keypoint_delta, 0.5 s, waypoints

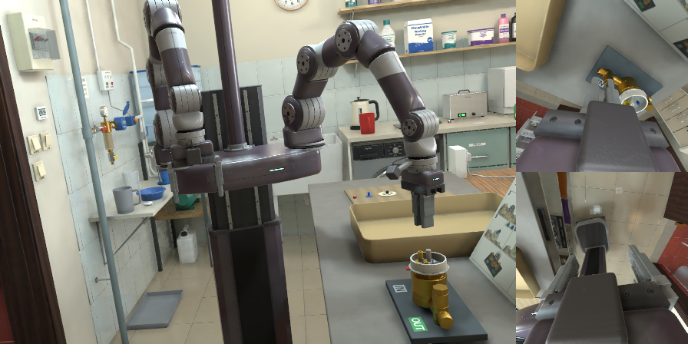R -172 261 1114, 0 100 0, -98 0 -20, 94. L 346 373 1074, 0 100 -1, 32 -1 -95, 15. Base. Camera 1394, -2 20 98, 99 11 0

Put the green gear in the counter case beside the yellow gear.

R500500500500500499500500499 L577521689502501495500500509 B500500500
